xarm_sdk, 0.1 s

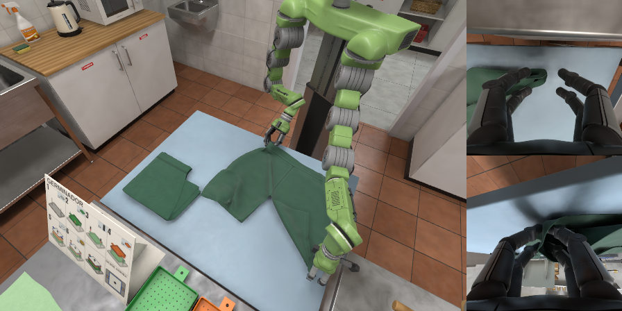R 299 47 851, 64 18 -74, -27 96 0, 0, tips 18 -8 148, 18 6 148, -18 6 148, -18 -9 148. L 516 630 880, 9 9 -99, 86 49 12, 43, tips 18 29 147, 18 -29 147, -18 -29 147, -18 30 147. Base. Camera 881 665 1764, -32 -55 -77, -87 50 1
right.set_servo_cartesian([299.1, 46.6, 851.3, -179.8, 42.0, -164.2])
right.set_gripper_position(0)
right.move_thumb(17.7, -8.4, 147.8)
right.move_index(18.4, 6.0, 147.9)
right.move_middle(-18.4, 5.6, 147.8)
right.move_ring(-18.4, -9.2, 147.6)
left.set_servo_cartesian([515.9, 629.7, 879.9, 173.1, -2.0, 119.7])
left.set_gripper_position(287)
left.move_thumb(18.3, 29.1, 146.8)
left.move_index(18.4, -29.4, 147.1)
left.move_middle(-18.4, -29.4, 146.9)
left.move_ring(-18.4, 29.5, 147.0)
base.move(0.0, 0.0, 0.0)

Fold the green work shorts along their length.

right.set_servo_cartesian([298.8, 46.3, 851.5, -179.8, 42.0, -164.2])
right.move_thumb(18.4, 24.9, 126.0)
right.move_index(18.4, -38.2, 113.6)
right.move_middle(-18.4, -38.5, 113.5)
right.move_ring(-18.4, 34.6, 115.2)
left.set_servo_cartesian([506.7, 616.1, 899.8, 171.6, -2.0, 119.8])
left.set_gripper_position(289)
left.move_thumb(18.3, 29.3, 146.8)
left.move_index(18.4, -29.6, 147.0)
left.move_middle(-18.4, -29.4, 147.0)
left.move_ring(-18.4, 29.2, 147.0)
